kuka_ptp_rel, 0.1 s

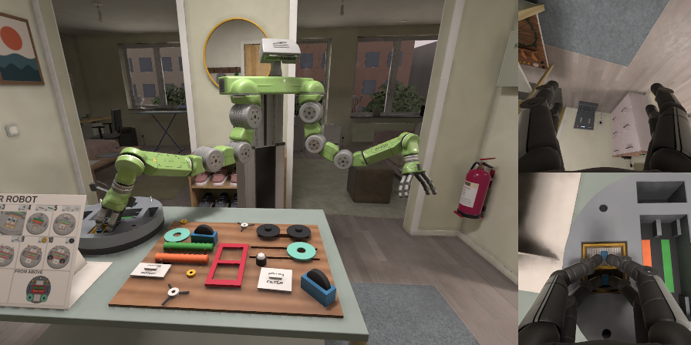R joints 70 21 57 28 126 106 -82, 202 -795 74, -22 -42 -88, -91 42 3, 3, tips 19 -10 147, 18 10 147, -18 11 147, -18 -10 146. L joints 37 11 40 68 155 129 -5, 550 456 33, 41 -14 -90, 32 95 0, 126, tips 18 74 147, 18 -74 147, -18 -74 147, -18 74 147. Torso joints 599. Base. Camera 1118 -729 506, -82 48 -31, 51 86 -1

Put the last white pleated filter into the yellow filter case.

R: GRIP(16.5)
R: SET_thumb({thumb_x 0.0, thumb_y -2.0, thumb_z 0.0})
R: SET_index({index_x 0.0, index_y 2.0, index_z 0.0})
R: SET_middle({middle_x 0.0, middle_y 3.0, middle_z 0.5})
R: SET_ring({ring_x 0.0, ring_y -3.0, ring_z 1.0})
